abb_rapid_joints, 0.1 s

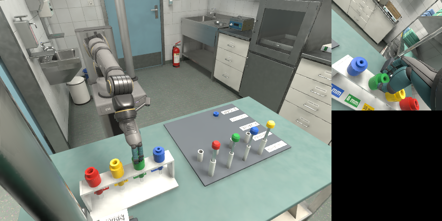R joints 9 45 17 60 -24 40 19, 683 -1 167, 0 0 -100, 99 -12 0, 25, tips 12 19 104, 18 56 105, 3 57 105. Torso joints 573. Base. Camera 1063 -58 595, -76 31 -58, 40 92 -3
MoveAbsJ [9.4,45.0,16.8,60.1,-23.6,40.4,18.5], vmax, fine, tool0;
g_MoveTo 24.9;
Set_thumb [11.8,19.1,104.3];
Set_index [17.5,56.1,105.4];
Set_middle [3.2,57.1,105.5];
Set_torso [572.6];
Set_base [0.0,0.0,0.0];

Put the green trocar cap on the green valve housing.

MoveAbsJ [10.2,44.2,17.8,59.6,-22.5,41.4,17.7], vmax, fine, tool0;
g_MoveTo 30.0;
Set_thumb [11.8,16.1,104.3];
Set_index [17.5,59.1,105.4];
Set_middle [3.2,59.3,105.5];
